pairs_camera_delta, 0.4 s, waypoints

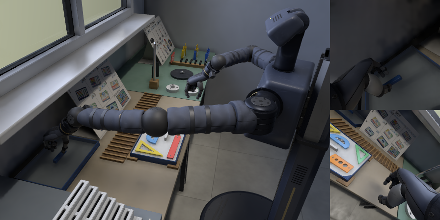R 145 -70 1461, -4 85 52, -97 -15 18, 20, tips 14 23 124, 15 72 126, 7 43 74, -10 40 66, -21 39 60. L -432 158 1146, -12 84 53, 96 23 -15, 27, tips 15 -26 124, 23 -68 126, 6 -68 125, -10 -40 66, -22 -39 60. Base. Camera 816, 3 -85 -52

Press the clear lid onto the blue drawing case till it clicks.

R: position x=+0 y=+0 z=+0 grip=+1 thumb thumb_x=+0 thumb_y=+0 thumb_z=+0 index index_x=+0 index_y=+0 index_z=-1 middle middle_x=+0 middle_y=+0 middle_z=+0 ring ring_x=+0 ring_y=+0 ring_z=+0 little little_x=+0 little_y=+0 little_z=+0 | L: position x=+0 y=+25 z=+14 rotation rx=+0.5 ry=+0.1 rz=-0.1 grip=-1 thumb thumb_x=+0 thumb_y=+0 thumb_z=+0 index index_x=+0 index_y=+0 index_z=+0 middle middle_x=+0 middle_y=+0 middle_z=+1 ring ring_x=+0 ring_y=+0 ring_z=+0 little little_x=+0 little_y=+0 little_z=+0
